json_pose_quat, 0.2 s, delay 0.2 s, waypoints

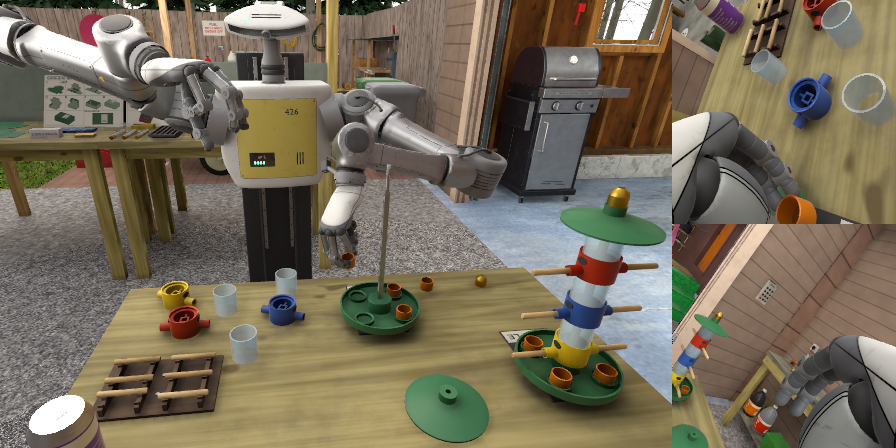R 581 -113 384, 35 36 -86, 60 62 51, 60, tips 12 13 134, 26 89 136, 7 89 135, -11 43 72. L 507 111 103, -1 31 -95, -69 68 23, 21, tips 15 -32 134, 25 -69 135, 7 -68 135, -11 -47 60. Base. Camera 1238 -66 513, -89 19 -41, 20 98 1
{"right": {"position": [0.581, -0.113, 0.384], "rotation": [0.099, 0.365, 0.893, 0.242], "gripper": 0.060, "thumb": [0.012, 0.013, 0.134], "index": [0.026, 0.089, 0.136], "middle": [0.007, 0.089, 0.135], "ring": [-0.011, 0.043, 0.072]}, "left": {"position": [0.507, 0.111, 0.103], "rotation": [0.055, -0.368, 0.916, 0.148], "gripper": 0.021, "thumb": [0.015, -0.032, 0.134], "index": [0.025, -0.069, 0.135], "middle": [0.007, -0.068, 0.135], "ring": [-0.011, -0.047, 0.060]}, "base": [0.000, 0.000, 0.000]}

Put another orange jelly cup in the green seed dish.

{"right": {"position": [0.581, -0.112, 0.384], "rotation": [0.100, 0.365, 0.894, 0.242], "thumb": [0.013, 0.013, 0.134], "middle": [0.007, 0.090, 0.135]}, "left": {"position": [0.539, 0.120, 0.097], "rotation": [0.084, -0.356, 0.928, 0.076], "gripper": 0.007, "thumb": [0.016, -0.043, 0.131], "index": [0.025, -0.064, 0.134], "middle": [0.007, -0.063, 0.133], "ring": [-0.012, -0.046, 0.060]}, "base": [0.000, 0.000, -0.001]}
